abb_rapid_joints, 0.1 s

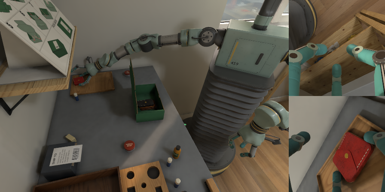R joints 21 77 -49 36 7 1 -82, 375 -947 44, 58 -69 -44, -28 33 -90, 101, tips 0 -58 147, 51 29 147, -51 29 147. L joints 57 24 -61 112 117 -139 -20, 448 81 33, 5 -5 -100, 85 53 2, 39, tips 0 28 147, 24 -14 146, -24 -14 147. Torso joints 346. Base. Camera 988 -155 696, -67 -31 -67, -44 90 2
T_ROB_R: MoveAbsJ [20.7,77.4,-48.8,35.6,7.4,1.1,-82.3], vmax, fine, tool0;
T_ROB_R: g_MoveTo 101.4;
T_ROB_R: Set_thumb [0.0,-58.3,146.9];
T_ROB_R: Set_index [51.1,29.2,146.8];
T_ROB_R: Set_middle [-51.1,29.3,146.7];
T_ROB_L: MoveAbsJ [57.4,24.0,-61.2,111.5,116.9,-139.5,-20.0], vmax, fine, tool0;
T_ROB_L: g_MoveTo 39.3;
T_ROB_L: Set_thumb [0.0,27.7,146.9];
T_ROB_L: Set_index [24.1,-13.8,146.3];
T_ROB_L: Set_middle [-23.7,-14.0,146.7];
Set_torso [345.9];
Set_base [0.0,0.0,0.0];

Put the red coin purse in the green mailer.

T_ROB_R: MoveAbsJ [18.4,77.2,-45.7,36.3,7.2,0.5,-82.8], vmax, fine, tool0;
T_ROB_R: g_MoveTo 80.4;
T_ROB_R: Set_thumb [0.0,-49.0,146.9];
T_ROB_R: Set_index [40.9,23.1,146.8];
T_ROB_R: Set_middle [-40.7,23.1,146.7];
T_ROB_L: g_MoveTo 39.9;
T_ROB_L: Set_thumb [0.0,27.9,147.0];
T_ROB_L: Set_index [24.4,-14.4,146.5];
T_ROB_L: Set_middle [-24.2,-13.9,146.8];
Set_base [0.0,-0.1,0.0];
